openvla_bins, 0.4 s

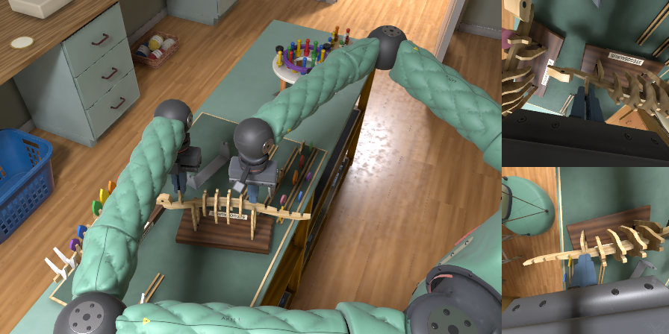R 6 77 1129, 0 68 74, -99 -11 10, 0. L -182 54 1150, -2 80 60, 99 10 -11, 5. Camera 1069, 0 -68 -73

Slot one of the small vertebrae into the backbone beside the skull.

128 128 128 128 128 128 0 128 130 130 128 128 128 0
